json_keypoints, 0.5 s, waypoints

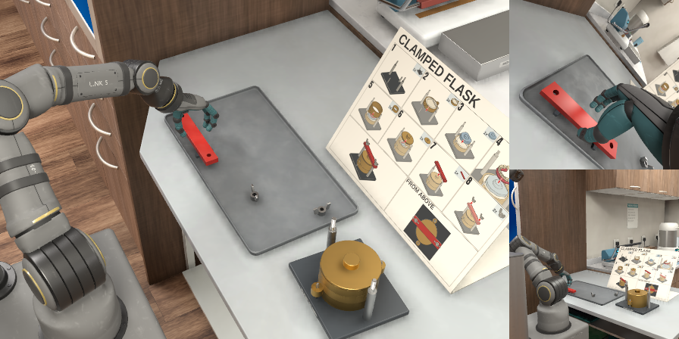R 416 335 40, 0 0 -100, 100 0 0, 42, tips 13 14 104, 17 68 105, 4 70 105. Base. Camera 27 -698 1038, 32 62 -72, 89 -46 0
{"arm": {"points": [416.1, 334.3, 159.9, 385.5, 334.7, 39.8, 447.3, 334.4, 40.0], "thumb": [12.5, 14.4, 104.4], "index": [17.3, 67.9, 105.5], "middle": [3.6, 69.6, 105.1]}, "base": [0.0, 0.0, 0.000]}

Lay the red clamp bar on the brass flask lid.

{"arm": {"points": [416.0, 333.9, 145.3, 385.6, 334.2, 25.3, 447.2, 334.0, 25.4], "thumb": [12.9, 11.9, 104.6], "index": [17.3, 66.4, 105.1], "middle": [3.7, 67.1, 105.6]}}
